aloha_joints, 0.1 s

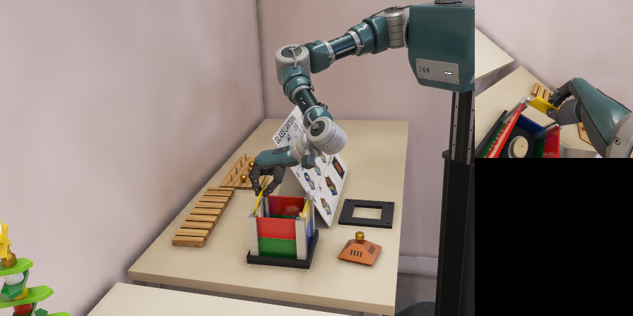R joints 80 15 -106 83 35 -104 119, 620 -82 175, 17 -30 -94, 64 -69 34, 1, tips 16 38 125, 24 54 126, 6 54 125, -10 43 56, -22 41 51. Torso joints 817. Base. Camera 1222 891 714, -45 -81 -36, -85 51 -9
[1.394, 0.269, -1.846, 1.457, 0.607, -1.819, 2.084, 0.02, 0.016, 0.038, 0.125, 0.024, 0.054, 0.126, 0.006, 0.054, 0.125, -0.010, 0.043, 0.056, -0.022, 0.041, 0.051, 0.817, 0.000, 0.000, 0.000]

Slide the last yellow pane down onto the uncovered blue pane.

[1.392, 0.274, -1.852, 1.467, 0.592, -1.807, 2.085, 0.01, 0.018, 0.049, 0.121, 0.022, 0.047, 0.124, 0.005, 0.049, 0.123, -0.010, 0.043, 0.056, -0.021, 0.041, 0.051, 0.817, 0.000, 0.000, 0.000]
